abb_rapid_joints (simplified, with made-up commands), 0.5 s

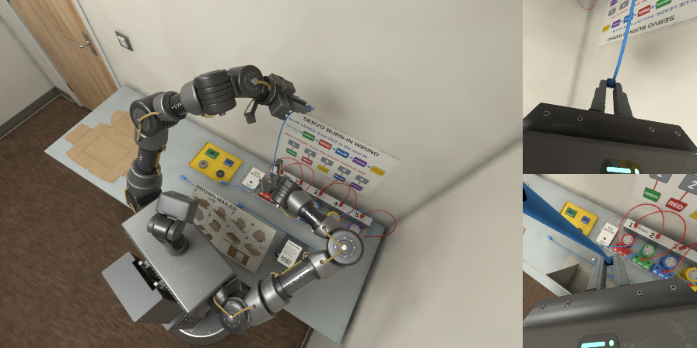R joints 120 18 -95 118 -56 1 139, 485 22 367, 31 48 -82, 84 -54 0, 14. L joints 159 2 -101 54 -70 34 -49, 531 -6 805, 71 -41 -57, 50 87 0, 14. Torso joints 756. Base. Camera 44 -295 1404, 37 31 -88, 72 -69 6
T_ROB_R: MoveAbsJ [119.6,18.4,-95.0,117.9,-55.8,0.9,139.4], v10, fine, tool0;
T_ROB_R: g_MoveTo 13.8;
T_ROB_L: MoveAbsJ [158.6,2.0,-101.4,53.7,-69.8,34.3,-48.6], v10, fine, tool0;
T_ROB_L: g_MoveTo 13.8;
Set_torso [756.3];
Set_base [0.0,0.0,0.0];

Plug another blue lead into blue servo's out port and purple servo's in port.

T_ROB_R: MoveAbsJ [119.6,17.7,-95.0,117.4,-55.9,0.9,139.6], v150, fine, tool0;
T_ROB_R: g_MoveTo 0.0;
T_ROB_L: MoveAbsJ [158.6,3.0,-101.0,54.6,-69.9,33.9,-48.5], v150, fine, tool0;
T_ROB_L: g_MoveTo 0.0;
Set_base [0.0,0.0,-7.0];
